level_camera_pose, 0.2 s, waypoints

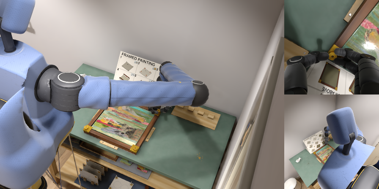R 182 1524 1412, -1 100 0, -100 -1 -9, 13, tips 0 -19 157, 15 16 160, -15 17 160. Base. Camera 1571, 3 70 72, 100 -5 0
R545881603499600500400499491013t500500500i500500500m500500500 B500500500

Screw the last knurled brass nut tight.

R545881604500600500406500535000t500503499i500494497m500493496
